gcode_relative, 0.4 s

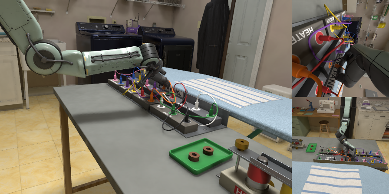R 781 31 69, 78 -5 -62, 7 100 2, 0, tips 22 41 129, 25 66 131, 8 54 75, -13 52 67. Base. Camera 183 -773 329, 50 81 -31, 86 -50 6

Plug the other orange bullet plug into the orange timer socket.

G91 G1 X-2.7 Y0.9 Z1.0 A-1.9 B-10.4 C0.0 S0.0
